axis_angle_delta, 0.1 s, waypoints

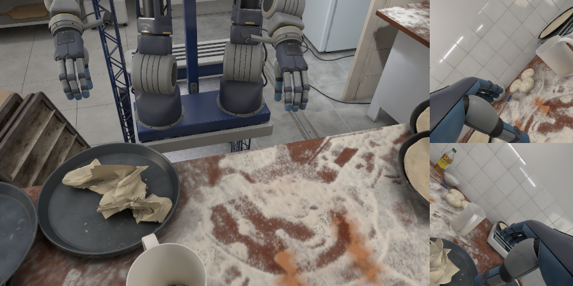R 481 -289 1166, 41 7 -91, 91 -3 41, 75, tips 13 -4 104, 18 83 105, 3 83 105, -10 84 102. L 580 101 1140, 41 -12 -90, -90 10 -43, 75, tips 13 5 105, 17 -83 105, 4 -83 106, -11 -83 102. Camera 1131 -180 1602, -70 17 -70, 23 97 0

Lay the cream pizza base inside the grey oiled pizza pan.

done
